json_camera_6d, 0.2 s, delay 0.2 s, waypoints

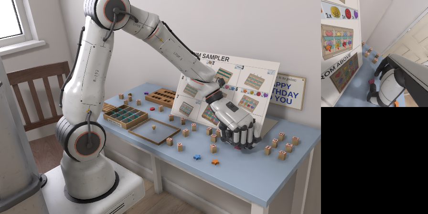R 282 145 1068, 10 91 40, 75 19 -64, 15, tips 24 41 155, 25 92 156, 9 62 105, -14 57 94, -31 55 85. Base. Camera 623, -8 -90 -43
{"arm": {"position": [0.282, 0.145, 1.068], "rotation": [0.657, -0.366, 0.660, 0.747, 0.195, -0.635], "gripper": 0.015, "thumb": [0.024, 0.041, 0.155], "index": [0.025, 0.092, 0.156], "middle": [0.009, 0.062, 0.105], "ring": [-0.014, 0.057, 0.094], "little": [-0.031, 0.055, 0.085]}, "base": [0.000, 0.000, 0.000]}

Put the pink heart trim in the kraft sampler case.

{"arm": {"position": [0.283, 0.154, 1.072], "rotation": [0.657, -0.366, 0.659, 0.747, 0.196, -0.635], "gripper": 0.015, "thumb": [0.025, 0.041, 0.155], "index": [0.025, 0.092, 0.157], "middle": [0.008, 0.062, 0.105], "ring": [-0.014, 0.057, 0.093], "little": [-0.030, 0.055, 0.085]}, "base": [0.000, 0.000, 0.000]}
